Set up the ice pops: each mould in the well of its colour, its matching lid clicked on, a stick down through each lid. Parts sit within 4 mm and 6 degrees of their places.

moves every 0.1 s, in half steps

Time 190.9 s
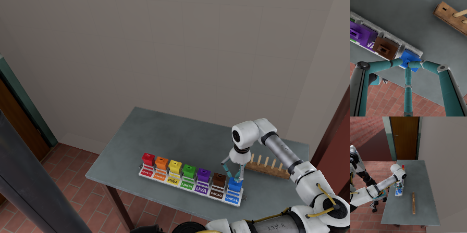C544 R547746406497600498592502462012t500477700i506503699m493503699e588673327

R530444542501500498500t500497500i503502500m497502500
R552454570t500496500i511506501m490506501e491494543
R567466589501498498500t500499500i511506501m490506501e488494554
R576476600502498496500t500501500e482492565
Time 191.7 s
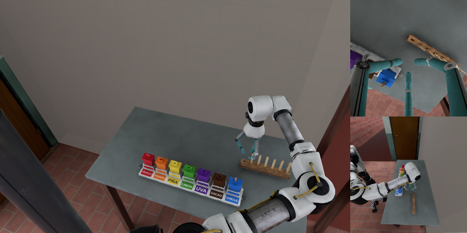C544 R567738432498600498593501463030t500478700i518510700m482510700e583672345

R542552553
R522558527
R510552512
R501536503
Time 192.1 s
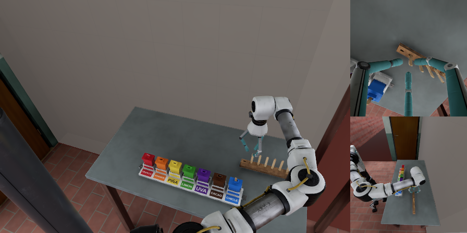C544 R573746440500600499593500463030t500478700i518510700m482510700e580674351

R499522497
R497510496
hold
hold
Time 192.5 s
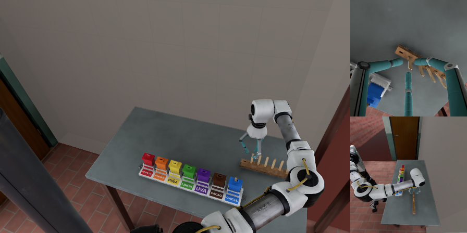C544 R573750440500600499593500463030t500478700i518510700m482510700e580675351

hold
hold
R496496495
R497496494500502500500
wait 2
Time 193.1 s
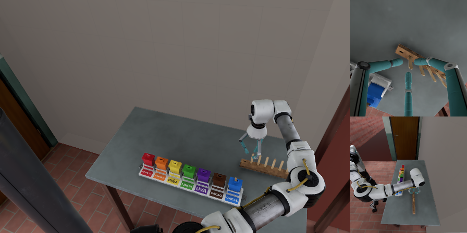C544 R573750440500600499593500462030t500478700i518510700m482510700e580675350

hold
hold
Ri494497500m507497500
hold
Ri494496500m507496499
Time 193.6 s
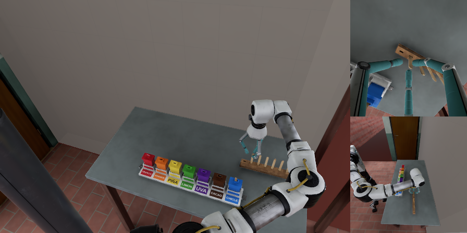C544 R573750439500600499592500462021t500478700i513508700m488507700e581675350

Ri494496499m507495498
Ri493496499m507495499
Ri493496499m507496499
Ri495497499m504498499
